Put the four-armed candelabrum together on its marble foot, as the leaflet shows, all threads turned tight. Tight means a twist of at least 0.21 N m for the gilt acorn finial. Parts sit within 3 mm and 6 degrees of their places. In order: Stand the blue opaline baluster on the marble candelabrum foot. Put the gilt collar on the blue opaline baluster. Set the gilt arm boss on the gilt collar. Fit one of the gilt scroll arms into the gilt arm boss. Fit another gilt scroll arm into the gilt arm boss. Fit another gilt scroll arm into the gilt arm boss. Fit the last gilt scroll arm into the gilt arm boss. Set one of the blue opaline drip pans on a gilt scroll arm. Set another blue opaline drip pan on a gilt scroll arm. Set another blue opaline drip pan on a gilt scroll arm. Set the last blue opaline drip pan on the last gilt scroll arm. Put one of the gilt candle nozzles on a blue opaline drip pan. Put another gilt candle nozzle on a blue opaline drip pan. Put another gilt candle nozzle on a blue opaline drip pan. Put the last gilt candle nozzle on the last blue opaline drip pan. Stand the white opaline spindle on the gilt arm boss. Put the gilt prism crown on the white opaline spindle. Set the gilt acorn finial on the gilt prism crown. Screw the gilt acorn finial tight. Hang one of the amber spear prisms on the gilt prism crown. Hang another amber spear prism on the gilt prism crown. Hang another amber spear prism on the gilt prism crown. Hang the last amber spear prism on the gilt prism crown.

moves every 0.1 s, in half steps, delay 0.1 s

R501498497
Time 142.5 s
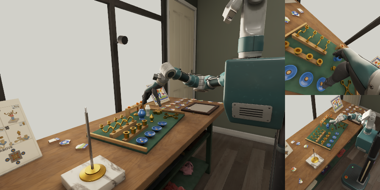C510 R512557481501600500420501559096t515488623i521606624m504606625r487607622l472604602e598534510

Rm500498500
Ri498500500m500481499r500489501l500498501
Ri496500500m500456485r500458494l502476507
Ri495500500m502446462r502437467l506446496
Rm502461457r503451448l507440468
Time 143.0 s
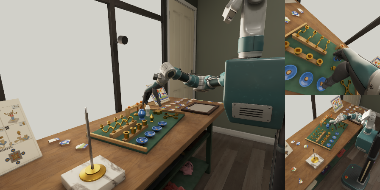C510 R512557481501600500420501559085t515488623i518605624m504570616r487574619l473587608e598534510

Ri498500500m502484471l505464455
Rl501491466
Rm500499494l500501485
Ri500499500m500500495r500501495l500501494
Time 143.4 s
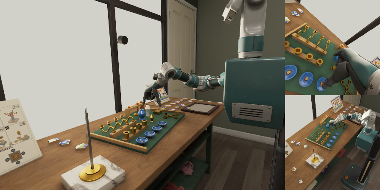C510 R512557481501600500420501559072t515488623i515605624m506543579r490539571l479538563e598534510

R496494509498504501500t500506501i500494501
R488486529496512505500t500511501i500489501
R482488548491520509500t500512501
R479498559488526511500t500506500i500493500
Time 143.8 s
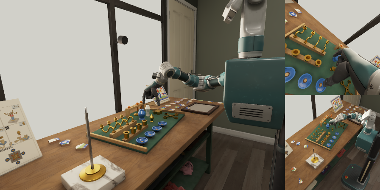C510 R510555486499600497423501564058t515496624i515596625m506544574r490540566l479539560e599534510

R477508559488530511500t500505500i500496500
R479514559489532513500t500510501i500489501m500500499r500500499l500500499
R478514557490532515500t500502500i500499500m501500500r500501500l501500500
R479516559490532516500m500500501r500501500
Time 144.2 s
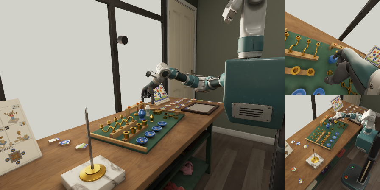C510 R505557499488599490439501580044t515506625i515586626m506544574r490540566l479539559e601536510

R478520557492532515500m500500501r500500501l500500501
R480522556492532515500
R480526551493532517500e503514496
R481530550496532518500r500500499
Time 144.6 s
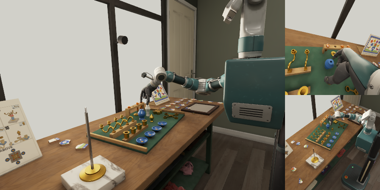C510 R500562512474596487460501592049t515503624i515590625m506544575r490540567l479539560e601540509

R486536539496526514500
R491540525498516510500
R495532512500508504500
hold
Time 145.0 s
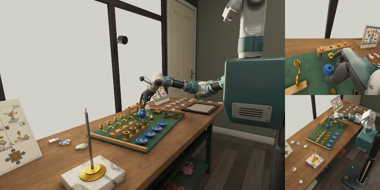C510 R497570520464593490475500597049t515503624i515591625m506544575r490540566l479539560e602544508

hold
R501498497501500502500
hold
R501502497
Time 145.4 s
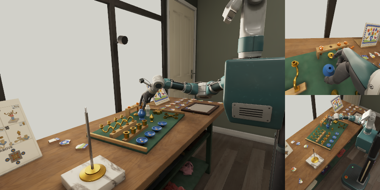C510 R497571520463592491476500597049t515503624i515591625m506544575r490540566l479539560e602545508

R500516496
R500530496
R501538497
R499538498
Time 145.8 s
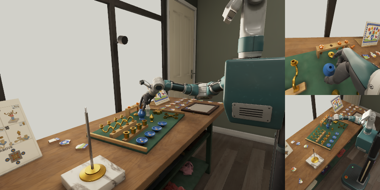C510 R497575520463592491476500597049t515503624i515591625m506544575r490540566l479539560e603547507

R499534498
R501530497
R501516497
R501504497
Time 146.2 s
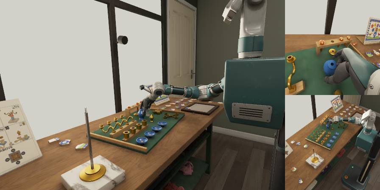C510 R497582520463592491476500597049t515503624i515591625m506544574r490540566l479539560e604550506

hold
hold
hold
hold
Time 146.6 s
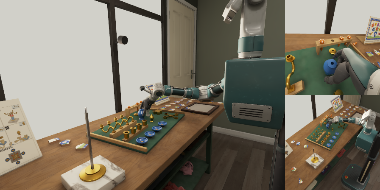C510 R497583520463592491476500597049t515503624i515591625m506544575r490540566l479539560e604550506

R500498496
Rm500500499
R499496494
R500498496
hold
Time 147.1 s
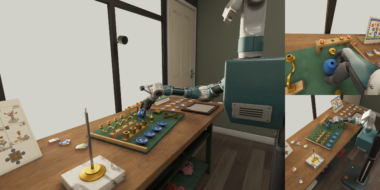C510 R497582520463592491476500597049t515503624i515591625m506544574r490540566l479539560e603550506

hold
R501498497t500501500i500498500m500500501
Rt500506500i500492500
Rt500512500i500487500
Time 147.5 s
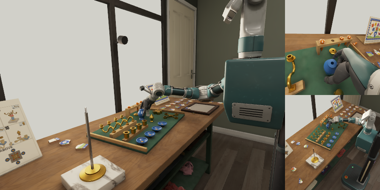C510 R497582520463592491476500597048t515504624i515589625m506544574r490540566l479539560e603550506

Rt500512500i500488500
Rt500509500i500495500
Rt500504500i500493500m500500499l500500499
Rt501516498i502481497m500500497r500500497l501500497
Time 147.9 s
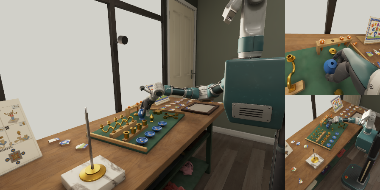C510 R497582520463592491476500597034t515513625i515580625m506544574r490540566l479539560e603550506

Rt502528494i503470493
Rt502529493i503470492m500500497r500500497l501500497
Rt502532492i503467491m500500497r500500497l501500497
Ri504467491m500500497r500500497
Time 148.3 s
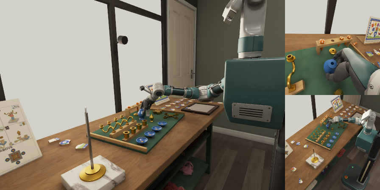C510 R497582520463592491476500597032t515515624i515579625m506544571r490540562l479539556e603550506

Rm500500497r500500497l500500498
Rt502530493i505468492m500500497r500500497l500500498
Rt501527494i503471493m500500497l500501498
R501484497t501525495i503472494m500500497r499501498l500501498
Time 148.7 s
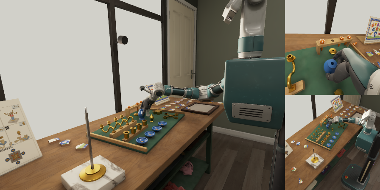C510 R497582520463592491476500597032t515515624i515579625m506544567r491540559l479539553e603550506

R500464496t501524495i503473494m500500497e495480507
R499436494500498500500i503474494m500501498l500501499
R500418491500494500500t502523496i503474495r500501499
R497408481501484502500i503475495m500501499l500501499
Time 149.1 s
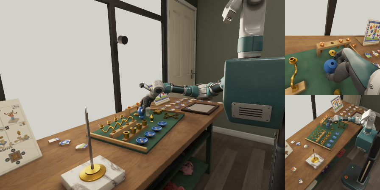C510 R496574519463592490475500597032t514515624i514579625m506544563r490541557l479541552e602545508

R490406469501472502500
R484412456500466500500r500502499
R480420445500462500500t502525495i503475495e479462507
R476428438500462500500i503474494
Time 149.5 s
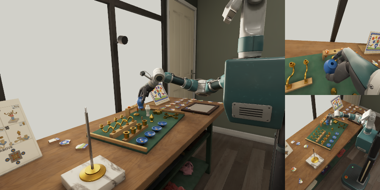C510 R494555512466592483455500589033t515514625i515578625m506545563r490542556l478541551e599537509

R475432434498462501500t502526495
R474436428498462501500i503473494
R473438426498462501500i504473494
R473442426500462500500
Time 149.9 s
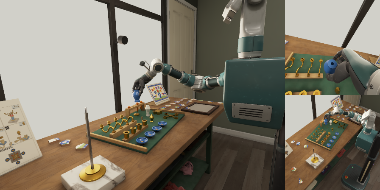C510 R488541498472592473432501573033t515514625i514578625m506545563r490543556l478541551e591532508

R473444426501462502500i504474494
R473444424499462503500
R473446422498464501500t502527494i502473493
R471448423500464500500
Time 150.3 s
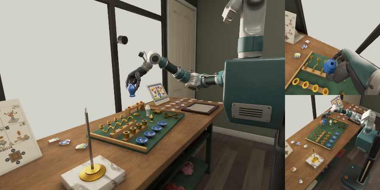C510 R482529482480592466414500551033t514514625i516578625m506545563r490543556l478541551e580527505

R470450421500462500500t502528494i503472493
R470450421498462501500
R471450418498462501500t502527495i504473494e445464463
R471454418498464501500e445464459
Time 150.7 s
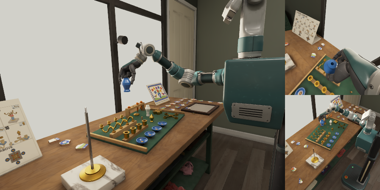C510 R475519465491591461403501525033t514514625i514578625m506545563r490543556l478541551e568520498

R470456416500464500500e443464451
R468462413500464500500t502525495i503475495e442466445
R467466407498466501500
R470480416498476501500
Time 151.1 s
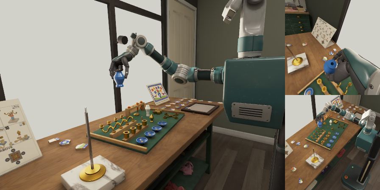C510 R468510447502591459400501498033t514514625i514578625m506545563r490543556l478541551e555512486

R476494433500488500500
R488502459
hold
hold
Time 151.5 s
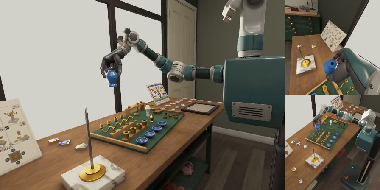C510 R464509435506591459401501489033t514514625i514578625m506545563r490543556l478541551e551511480

R502498499
hold
B500500504
B502499516
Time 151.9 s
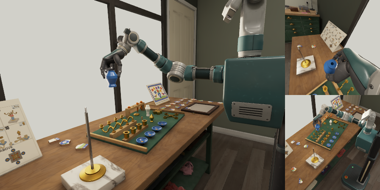C510 R464509436505591459401501489033t514514624i514578625m506545563r490543556l478541551e550511480

B504498532
B505497547
B506496558
B507495566
